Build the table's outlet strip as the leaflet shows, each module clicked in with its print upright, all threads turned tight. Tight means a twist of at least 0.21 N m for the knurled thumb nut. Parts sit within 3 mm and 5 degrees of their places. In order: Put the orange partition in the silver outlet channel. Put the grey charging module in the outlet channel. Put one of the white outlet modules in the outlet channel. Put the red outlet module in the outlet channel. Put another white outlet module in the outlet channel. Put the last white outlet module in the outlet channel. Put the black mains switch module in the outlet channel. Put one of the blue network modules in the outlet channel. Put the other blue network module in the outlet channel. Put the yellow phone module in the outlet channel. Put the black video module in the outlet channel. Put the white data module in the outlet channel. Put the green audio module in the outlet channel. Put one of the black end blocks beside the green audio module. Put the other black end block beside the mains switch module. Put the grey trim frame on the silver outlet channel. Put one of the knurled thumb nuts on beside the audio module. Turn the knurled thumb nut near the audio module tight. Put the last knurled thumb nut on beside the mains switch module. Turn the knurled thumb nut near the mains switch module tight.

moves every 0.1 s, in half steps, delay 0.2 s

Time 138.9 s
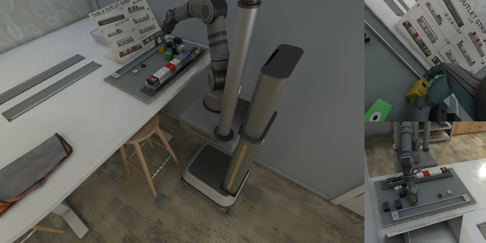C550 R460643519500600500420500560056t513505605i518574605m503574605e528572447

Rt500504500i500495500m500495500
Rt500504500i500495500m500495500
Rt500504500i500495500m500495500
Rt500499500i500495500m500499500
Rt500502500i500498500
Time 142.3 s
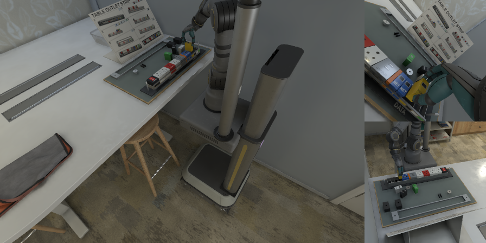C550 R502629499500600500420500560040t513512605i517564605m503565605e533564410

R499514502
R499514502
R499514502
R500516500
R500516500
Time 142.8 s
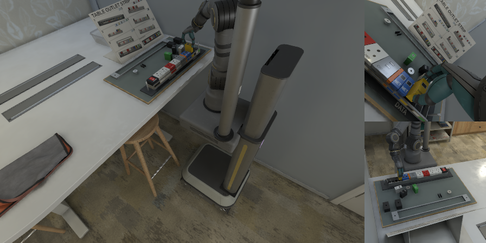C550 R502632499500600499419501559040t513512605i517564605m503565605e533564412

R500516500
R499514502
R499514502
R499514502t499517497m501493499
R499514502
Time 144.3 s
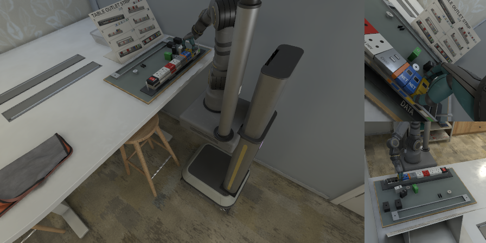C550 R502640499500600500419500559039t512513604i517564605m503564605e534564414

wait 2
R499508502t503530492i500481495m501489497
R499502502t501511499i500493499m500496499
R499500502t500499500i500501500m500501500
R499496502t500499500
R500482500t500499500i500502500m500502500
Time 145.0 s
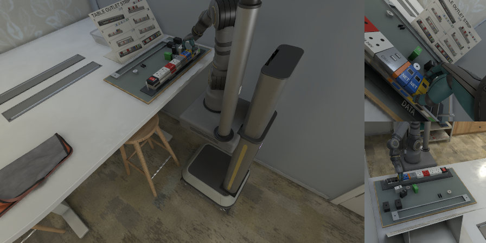C550 R502641499500600500419500559040t512512604i518564605m503564605e534564415

R499464502t500499500i500502500m500502500
R494452506500506500500t500495499i500505500m500506500
R487452513500518500500t500492500i500509500m500508500
R470468527500540500500t501495500i500506500m500506500
R456484539500562500500
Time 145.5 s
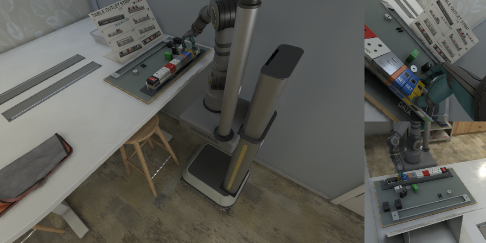C550 R502636499500600500420501560049t512508604i518569605m503569605e534564413

R445496547501576498500t500501500e478500510
R441500549501580498500t500501500e477500524
R441502549503578499500
R442502547502576501500
R442498547502572501500
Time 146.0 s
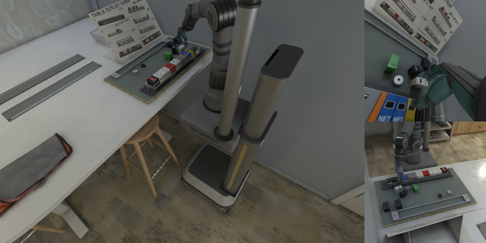C550 R493633507501600498455502589057t513504604i518573605m503574605e531564414

R447496548503570502500
R448498549506568501500
R460506541507558500500
R473516526505540499500
R487516513503520499500
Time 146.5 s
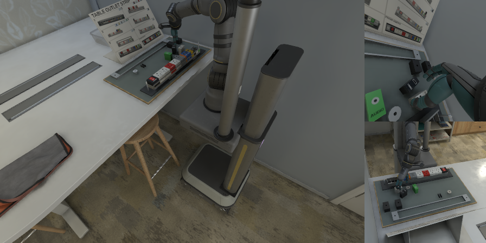C550 R481633516500600498504502600056t513505604i518573605m503574605e535566432

R496512502
hold
hold
hold
hold
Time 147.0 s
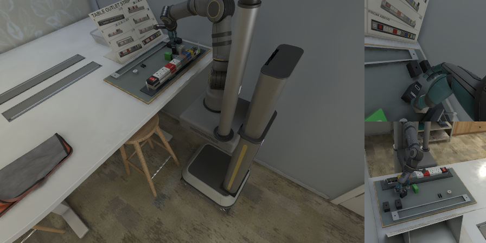C550 R479636518500600500517500599056t513505604i518573605m503574605e534569441

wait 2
R499518502
R499536502
R499544502
R499538502
R500524500
hold
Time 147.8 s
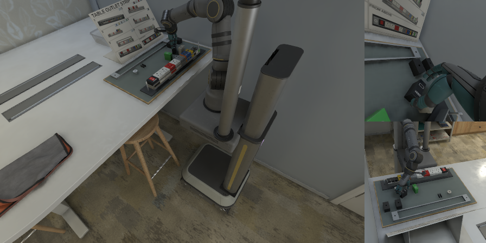C550 R479641519500600500516500599056t513505604i518573605m503574605e533570443

hold
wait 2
Rt500506500i500495500m500495500
hold
Rt500506500i500495500m500495500
Rt500505500i500495500m500495500
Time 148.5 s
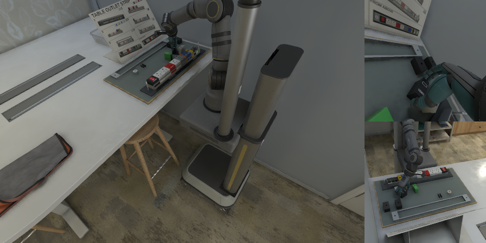C550 R479643518500600500516500599055t513505604i518573605m503573605e533570443

Rt500504500i500495500m500495500
Rt500504500i500495500m500495500
Rt500502500i500499500m501500500
Rt500509499i500496499m500499499
Rt501516498i500492499m500497499
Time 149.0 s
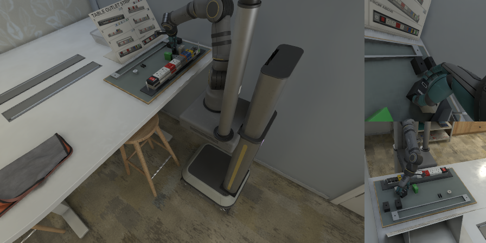C550 R479643518500600500516500599042t513511604i518566605m503566605e533570443

Rt501517497i500490498m500495499
R501492503t501517497i500489498m500493499
R501476503i499488498
R501452503
R500426500
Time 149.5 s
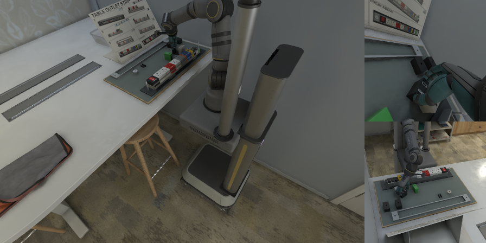C550 R479643519500600500516500599040t513513604i518565605m503566605e533570443

R505420496500494500500
R515430490500482500500
R531454483498464499500
R546478473497446501500
R556494468497434501500
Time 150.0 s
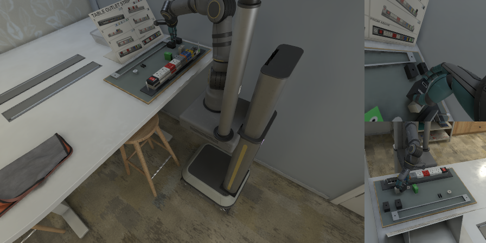C550 R480629518500600500511500599040t513513604i517565605m503566605e534567437

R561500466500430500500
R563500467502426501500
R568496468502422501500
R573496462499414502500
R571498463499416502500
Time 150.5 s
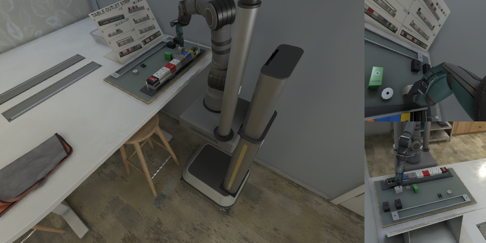C550 R492628511500600499465501594040t513513604i517565605m503566605e530564417

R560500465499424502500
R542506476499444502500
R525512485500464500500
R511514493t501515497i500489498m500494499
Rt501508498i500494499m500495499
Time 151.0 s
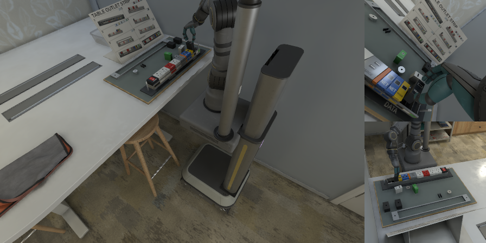C550 R505627504500600500423499564026t513522603i517558604m503562604e532564413

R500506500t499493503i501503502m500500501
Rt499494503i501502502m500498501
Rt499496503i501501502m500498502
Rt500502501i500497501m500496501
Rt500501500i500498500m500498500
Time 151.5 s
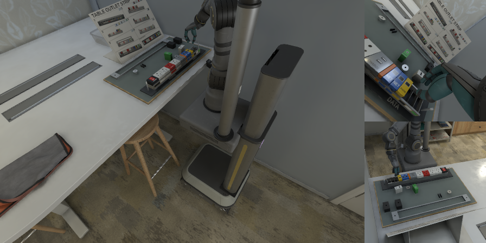C550 R506629504500600501420500560019t513525604i518555605m503558605e533564414

Rt500491500i500508500m500506500
Rt500485500i500515500m500513500
Rt500481500i500519500m500517500
Rt500486500i500514500
hold
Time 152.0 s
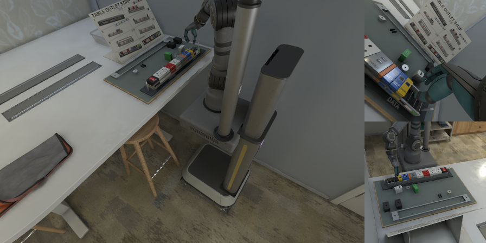C550 R506629504500600500420500560034t513517605i518563606m503564606e533564414

Rt500496500m500503500
hold
hold
hold
hold
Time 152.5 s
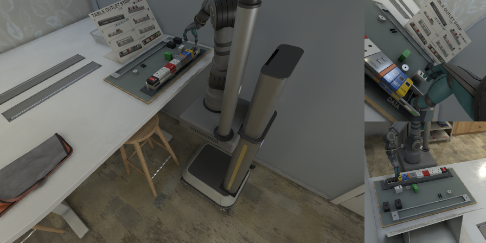C550 R506629504500600500420500560056t513505605i518574606m503574605e533564414

hold
hold
hold
hold
hold
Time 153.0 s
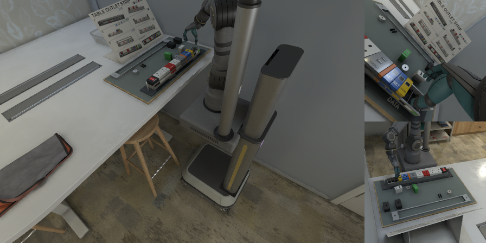C550 R506629504500600500420500560056t513505605i518574606m503574605e533564414

hold
B499502500
B493508500
B484517500
B474528500
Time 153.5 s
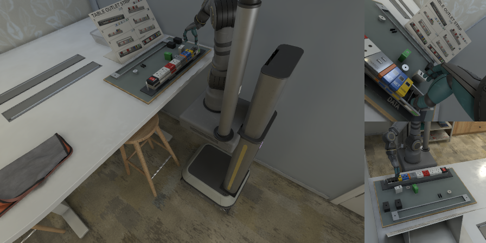C550 R506629503500600500420500560056t513505605i518574606m503574605e533564414

B466538500
B459545500
B456549500
B454550500
B456549500
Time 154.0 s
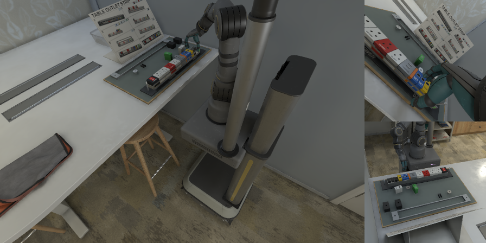C550 R508629481500600500420500560056t513505605i518574606m503574605e535564395

B459545500
B465538500
B473529500
B483519500
hold
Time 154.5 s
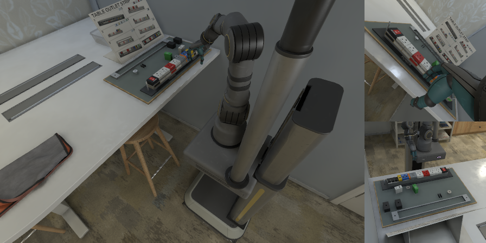C550 R511629451500600501420500560056t513505605i518574606m503574605e538564364

hold
hold
hold
hold
hold
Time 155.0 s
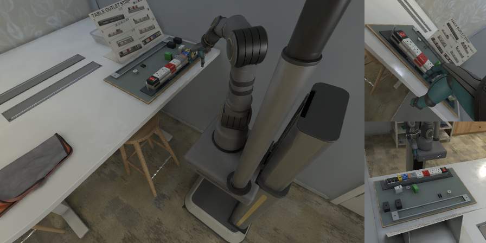C550 R511629447500600500420500560056t513505605i518574606m503574605e538564358

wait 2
R509506508498504499500
R531518523497516498500
R565540543493532496500
R606564564492550493500
R648590575489566491500
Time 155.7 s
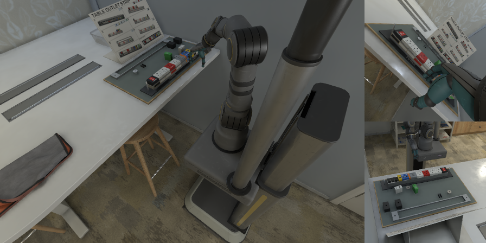C550 R513630448501600500422501562056t513505605i518574606m503574605e538564359

R687614577490580489500
R720638569491590488500
R745660549493596484500e576534600
R759676522497598482500e590548599
R759686490501596482500e603564593
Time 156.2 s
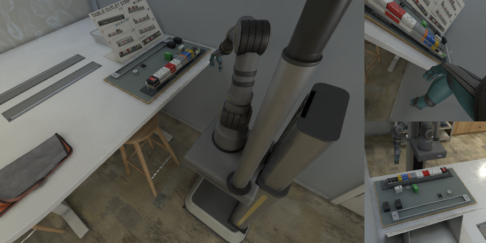C550 R543649462504600491458510590056t513505605i518574606m503574605e546565374

R745690458505588484500e607576582
R722688431508580486500e609588567
R688684409512568491500e607596551
R651672396516558493500e600598535
R611654394517546498500e590596520
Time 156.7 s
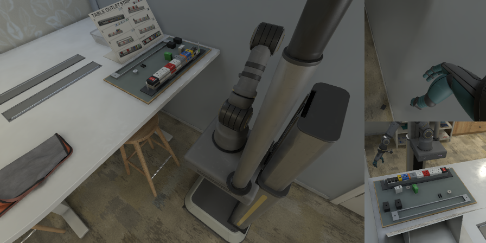C550 R595687460505599487523512597056t513505605i518574605m503574605e567579393

R574632402517538503500e575590511
R549608413516530505500e561578503
R527584430513522505500e544562500
R513556450510514506500e532546498
R503532472
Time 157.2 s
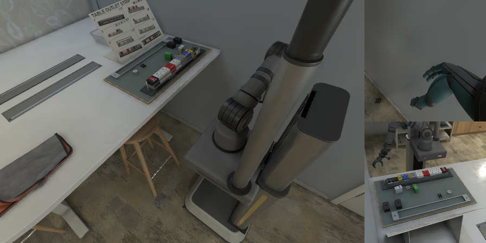C550 R619718440503600495555502584056t513505605i518574605m503574605e585598397

hold
hold
hold
hold
hold
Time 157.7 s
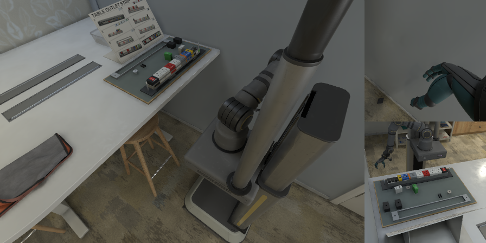C550 R621726433500600500560500580056t513505605i518574605m503574605e589604397

hold
hold
R497498501
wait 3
R499500502
R499506502e500506500
R499512502e500514500
R498522499e500522500
R498528499e500530500
R498538499e500538500
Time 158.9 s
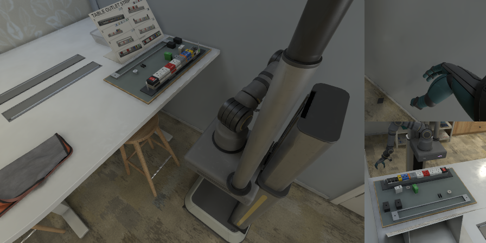C550 R621727433500600500560500580056t513505605i518574605m503574605e589604397

R497546501e500546500
R499554502e502554501
R499560502e503560502
R499558502e503560502
R497554501e502554501
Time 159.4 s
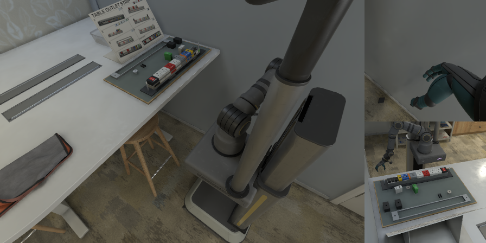C550 R621736433500600500560500580056t513505605i518574605m503574605e589613397

R497548501e500550500
R498548499e500550500
R500550500e499550502
R500548500e500550500
R499550502e500552500
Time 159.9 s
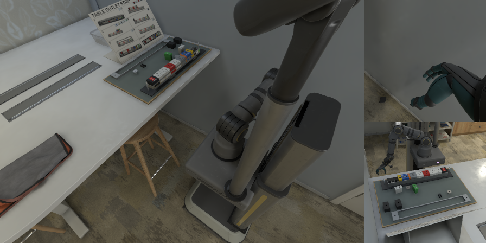C550 R620747433500600500560500580056t513505605i518574605m503574605e590624397

R499552502e500552500
R499552502e500552500
R499550502e500550500
R498548499e500550500
R498548499e500550500
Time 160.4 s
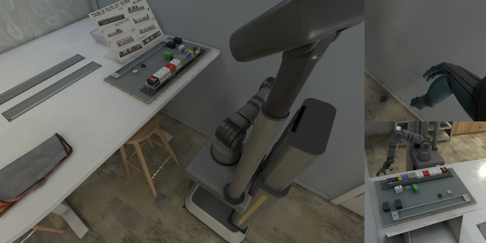C550 R621758433500600500560500580056t513505605i518574605m503574605e590635397

R498548499e500550500
R499546502e498548499
R499550502e498552499
R499554502e500556500
R498556499e500556500
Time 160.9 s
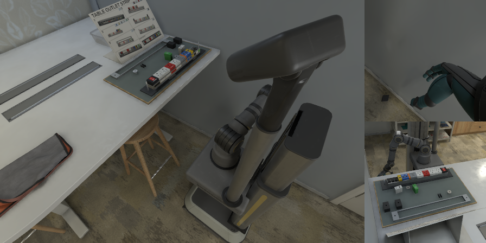C550 R621768433500600500560500580056t513505605i518574605m503574605e590645397

R498554499e500554500
R500552500e500552500
R499550502e500552500
R499550502e500552500
R497554501e500554500
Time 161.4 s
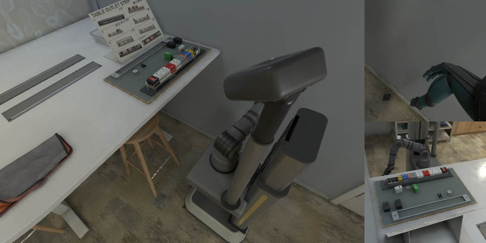C550 R621780433500600500560500580056t513505605i518574605m503574605e589657397

R498552499e500554500
R500552500e500552500
R500552500e500552500
R499550502e500552500
R497552501e500554500
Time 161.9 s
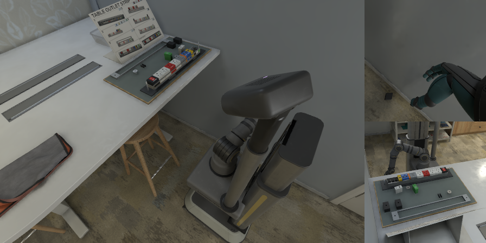C550 R621791433500600500560500580056t513505605i518574605m503574605e589668397

R499552502e500552500
R500552500e500554500
R500552500e500554500
R500552500e500554500
R498550499e500552500
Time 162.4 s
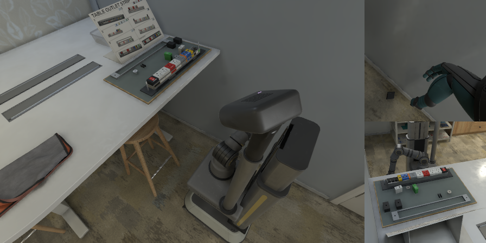C550 R621802433500600500560500580056t513505605i518574605m503574605e589679397

R500550500e500552500
R498550499e500552500
R499552502e500554500
R497554501e500554500
R499552502e500554500
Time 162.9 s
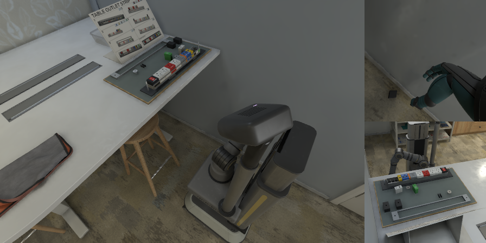C550 R621813433500600500560500580056t513505605i518574605m503574605e589690397

R500548500e498550499
R500540500e498542496
R500532500e498534496
R498522499e499524497
R498514499e500516500
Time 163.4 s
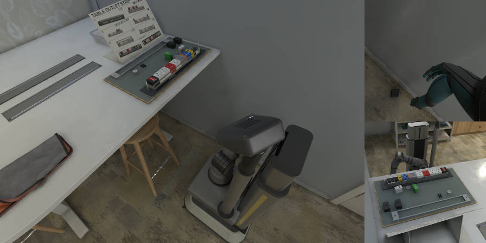C550 R621823433500600500560500580056t513505605i518574605m503574605e589700397

hold
R499504502
hold
hold
hold
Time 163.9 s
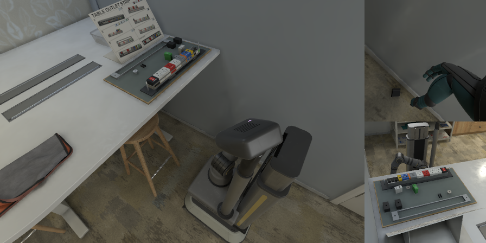C550 R620825433500600500560500580056t513505605i518574605m503574605e589703397

hold
R500504500e500506500
R500514500e500516500
R500528500e500530500
R498544499e500544500
R498556499e502558501
R500566500e503566502
